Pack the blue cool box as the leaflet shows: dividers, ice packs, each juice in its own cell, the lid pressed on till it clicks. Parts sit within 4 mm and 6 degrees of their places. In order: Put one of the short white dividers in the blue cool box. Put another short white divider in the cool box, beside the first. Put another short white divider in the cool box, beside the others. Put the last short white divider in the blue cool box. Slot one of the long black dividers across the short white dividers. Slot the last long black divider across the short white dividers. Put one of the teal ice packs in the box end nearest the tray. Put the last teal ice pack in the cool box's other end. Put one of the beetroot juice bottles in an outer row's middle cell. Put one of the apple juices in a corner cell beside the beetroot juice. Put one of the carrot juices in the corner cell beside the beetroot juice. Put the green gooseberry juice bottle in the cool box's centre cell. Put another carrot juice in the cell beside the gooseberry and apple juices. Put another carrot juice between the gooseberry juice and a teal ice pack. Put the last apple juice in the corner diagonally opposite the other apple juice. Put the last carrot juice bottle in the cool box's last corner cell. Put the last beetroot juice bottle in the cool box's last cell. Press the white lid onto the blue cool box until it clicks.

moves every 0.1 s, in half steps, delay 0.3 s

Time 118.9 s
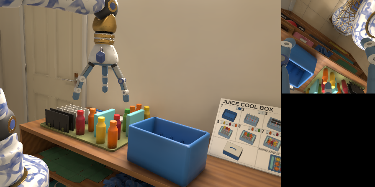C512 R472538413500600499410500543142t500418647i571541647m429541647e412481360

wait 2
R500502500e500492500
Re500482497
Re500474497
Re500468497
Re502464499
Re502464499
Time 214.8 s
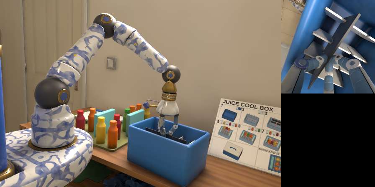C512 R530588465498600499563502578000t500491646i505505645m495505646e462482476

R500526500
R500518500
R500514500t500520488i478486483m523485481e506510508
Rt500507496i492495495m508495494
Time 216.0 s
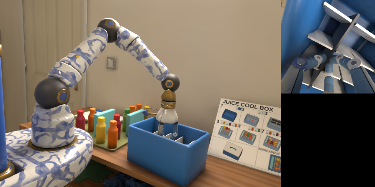C512 R530596465498600499563502578006t500487646i508507645m493507646e466486478

Rt500499501i503501502m496501501
Ri503501502m496501501
R500496500t500497500i505502501m495501500
R500494500t500496500i505502500m495502500
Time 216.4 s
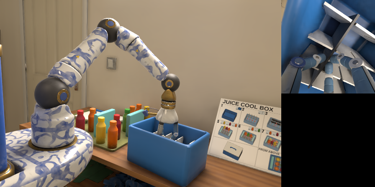C512 R530596465498600499563502578011t500485646i510507645m489508646e466486478

R500492500i504501500
R500494500
hold
hold
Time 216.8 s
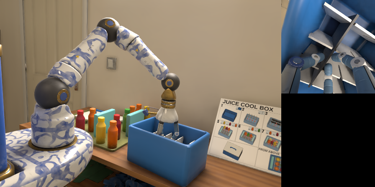C512 R530595465498600499563502578020t500481646i515509646m484509646e465485478

R500478500
R500454500
R499432499
R493420504
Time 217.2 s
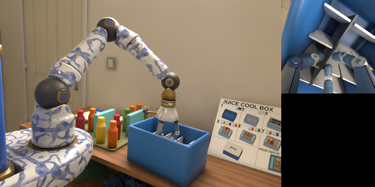C512 R530593465498600499563502578022t500481646i516509646m484510646e464484477

R465440524e448470490
R434470544e434472496
R417488555500498503500e429472495
R414496555501496501500e431476490
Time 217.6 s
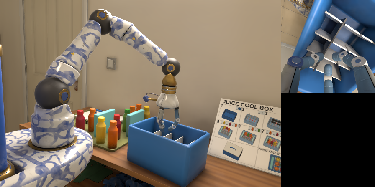C512 R527578467499600499563501578022t500481646i516509646m484510646e456477474

R413500557e432478489
R411500558499498501500e436482485
R413498557499498501500e441484483
R413498557501498501500e445488482
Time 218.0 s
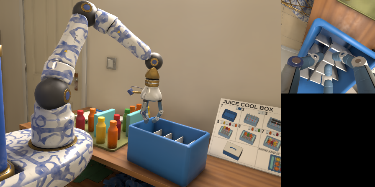C512 R508577480499600500562501579022t500481646i516509646m484510646e440471471

R413500557501496501500
R413500557
R414498558
R413498557501498501500e458500492
